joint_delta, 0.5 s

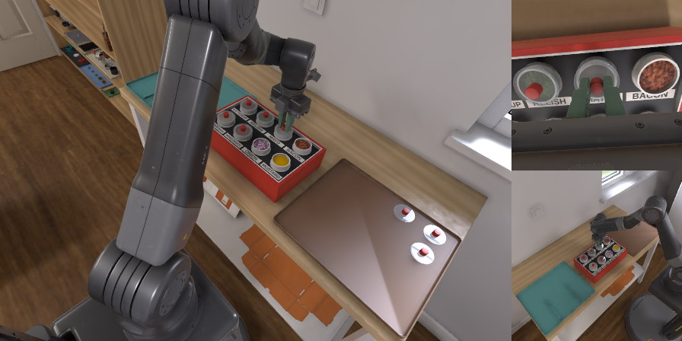R joints -23 45 72 0 62 23, 609 167 116, 0 0 -100, 0 -100 0, 16. Torso joints 492. Base. Camera 58 -218 689, 48 42 -77, 72 -69 7

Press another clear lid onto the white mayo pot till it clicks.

R499500501497502502514 B500500500
